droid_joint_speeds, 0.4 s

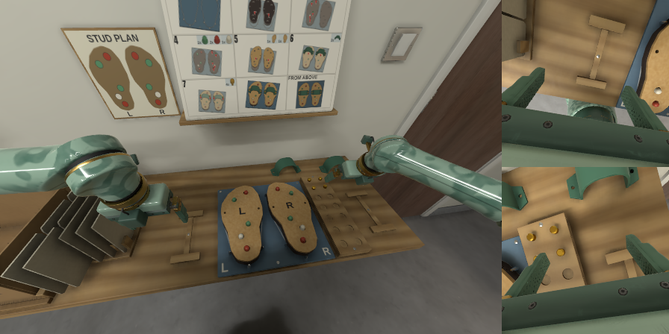R joints 72 59 -68 99 82 -80 -120, 591 -335 70, 45 3 -89, 7 -100 0, 110. L joints 109 59 -100 137 -128 101 56, 386 222 138, 14 1 -99, 15 -99 1, 110. Torso joints 274. Base. Head 0 43. Camera 176 0 507, 74 0 -68, 0 -100 0

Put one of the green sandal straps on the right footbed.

[-0.01, -0.21, 0.13, -0.74, -0.15, 0.51, -0.61, 0.00, 0.00, 0.00, 0.00, 0.00, 0.00, 0.00, 0.00, 0.00, 0.000, 0.000, 0.000, 0.000, 0.00, 0.00]
